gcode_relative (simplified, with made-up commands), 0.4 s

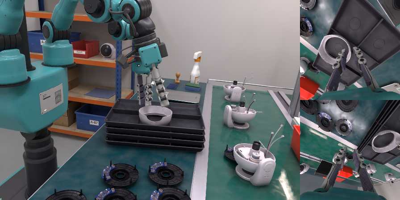R 685 -295 234, 33 10 -94, -32 95 -1, 22. L 581 -97 144, 11 -9 -99, -83 53 -14, 23. Camera 805 -972 477, -21 91 -34, 97 25 5

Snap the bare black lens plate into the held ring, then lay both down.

T1 G91 G1 X0.3 Y0.2 Z-0.1
T2 G91 G1 X1.5 Y-1.1 Z-16.9 A0.1 B0.3 C0.0 S22.5
